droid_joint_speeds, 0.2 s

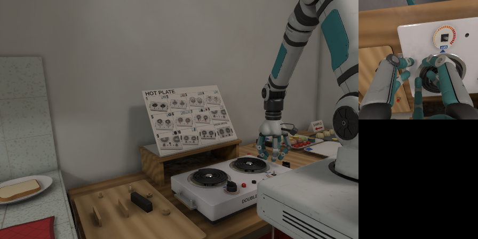R joints 26 22 118 1 40 -59, 472 -202 115, -1 1 -100, 85 53 0, 41, tips 0 -29 146, 26 -9 146, 17 23 146, -16 23 146, -26 -9 146. Torso joints 694. Base. Camera -159 554 446, 87 -47 -18, -48 -87 -5

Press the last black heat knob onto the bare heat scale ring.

[0.36, 0.38, -0.63, -0.01, 0.25, -0.61, 0.71, 0.000, 0.000, 0.000, 0.000, 0.000, 0.000, 0.000, 0.000, 0.000, 0.000, 0.000, 0.000, 0.000, 0.000, 0.000, 0.000, 0.000, 0.000, 0.00]
